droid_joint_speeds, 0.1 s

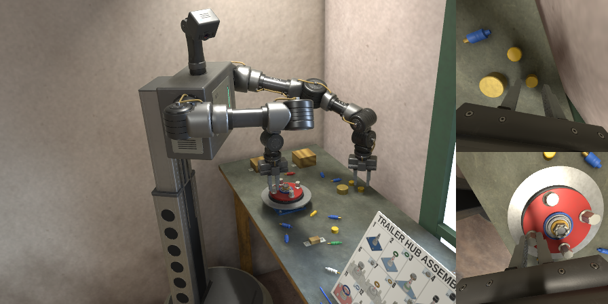R joints 90 -13 -115 115 -67 -10 -79, 307 23 99, 0 0 -100, 91 42 -1, 17. L joints 79 8 -108 40 -68 7 31, 647 204 42, 0 0 -100, 100 -6 0, 39. Torso joints 797. Base. Camera 607 -1437 971, -28 86 -43, 96 27 -9

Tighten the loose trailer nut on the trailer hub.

[-0.11, -0.03, 0.12, -0.04, -0.26, -0.04, 2.20, 0.91, 0.00, 0.01, 0.01, 0.02, 0.00, -0.01, 0.01, 0.64, 0.000, 0.000, 0.000, 0.00]
